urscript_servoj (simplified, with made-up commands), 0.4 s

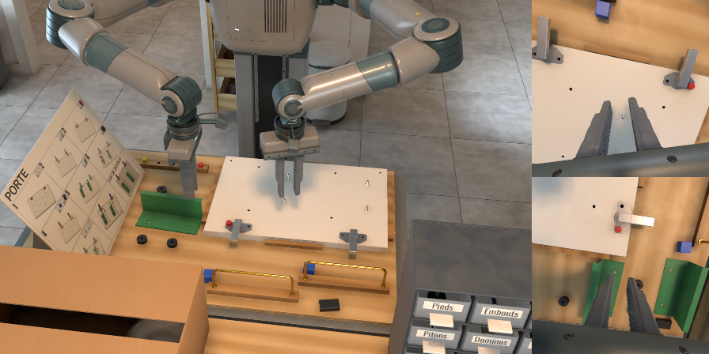R joints 98 24 -105 92 -83 78 -24, 642 -95 952, 0 0 -100, 100 0 0, 21. L joints 97 31 -107 106 -89 76 -86, 581 131 923, 1 0 -100, 34 -94 0, 27. Torso joints 718. Base. Camera 1726 241 1935, -76 -11 -65, -14 99 -1
right: servoj([1.7120, 0.4131, -1.8395, 1.5972, -1.4518, 1.3570, -0.4164])
right: rq_move(214)
left: servoj([1.6868, 0.5433, -1.8648, 1.8523, -1.5519, 1.3183, -1.5019])
left: rq_move(201)
set_torso([0.718])
set_base([0.000, 0.000, 0.0000])

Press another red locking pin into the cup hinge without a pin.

right: servoj([1.7985, 0.5589, -1.8174, 1.5889, -1.3840, 1.4486, -0.5761])
left: servoj([1.6681, 0.2991, -1.8507, 1.9284, -1.5773, 1.3078, -1.1183])
set_torso([0.715])
